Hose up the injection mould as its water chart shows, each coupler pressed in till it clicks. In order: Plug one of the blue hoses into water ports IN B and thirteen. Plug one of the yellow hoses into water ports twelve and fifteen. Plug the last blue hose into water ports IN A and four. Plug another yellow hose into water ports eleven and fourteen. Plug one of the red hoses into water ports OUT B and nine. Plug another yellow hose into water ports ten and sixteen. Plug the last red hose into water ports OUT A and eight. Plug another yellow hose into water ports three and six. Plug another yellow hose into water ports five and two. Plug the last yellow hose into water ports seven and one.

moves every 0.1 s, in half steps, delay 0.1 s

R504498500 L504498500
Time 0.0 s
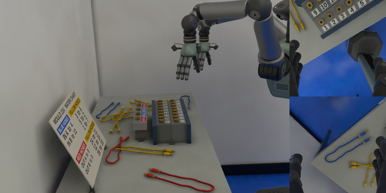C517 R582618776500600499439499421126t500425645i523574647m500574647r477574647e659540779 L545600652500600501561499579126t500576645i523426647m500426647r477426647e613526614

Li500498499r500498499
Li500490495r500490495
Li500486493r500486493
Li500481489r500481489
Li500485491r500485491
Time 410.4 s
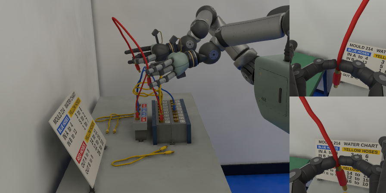C517 R481569591404519478477500597002t500489628i523578645m500508632r477586642e569536676 L493569536404519478478500597001t500511629i523423646m500492631r477423645e604529495

Rr500499500
Rr500498501
Rr500496502
hold
hold
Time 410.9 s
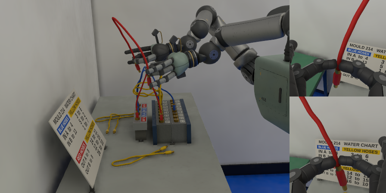C517 R481569591404519478477500597002t500489628i523578645m500508632r477581644e569536676 L493569536404519478478500597001t500511629i523423646m500492631r477423645e604529495

hold
Rr500499500
hold
Rr500499500
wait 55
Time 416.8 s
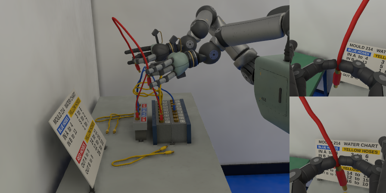C517 R481569591404519478477500597002t500488628i523578645m500508632r477577645e569536676 L493569536404519478478500597001t500511629i523423646m500492631r477423645e604529495

hold
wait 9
B499498500
B496493499
B493486499
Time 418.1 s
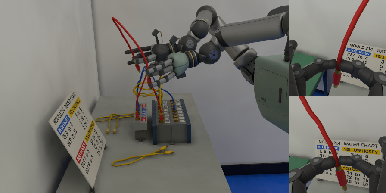C517 R481569591404519478478500597002t500488628i523578645m500508632r477577645e569536676 L493569536404519478478500597001t500511629i523423646m500492631r477423645e604529496

R504496506 B490480498
B487475498
B484469497
B481464497
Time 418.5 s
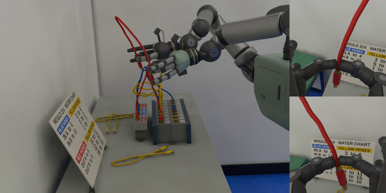C517 R483568602404519479478500598002t500488628i523578646m500508632r477577645e572536685 L496569547404519479478500598001t500511629i523423646m500492631r477423645e606529505

B478459496
B476454496
B474450496
Rm500485490 B472447495
